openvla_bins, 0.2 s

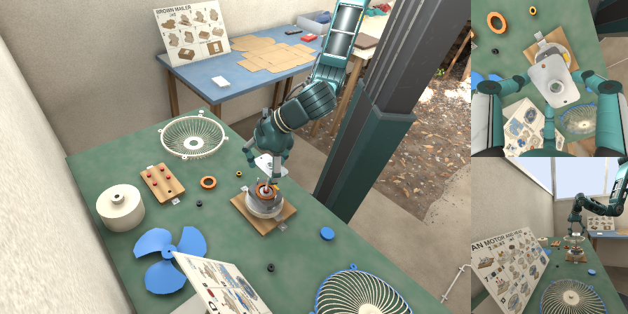R 88 31 708, -5 72 69, 93 29 -24, 72, tips 0 -43 152, 42 24 152, -36 21 152. Base. Camera 1479, 5 -72 -69

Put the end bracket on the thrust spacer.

128 129 129 128 127 127 99 128 128 128 128 128 128 128 128 128 128 128 128
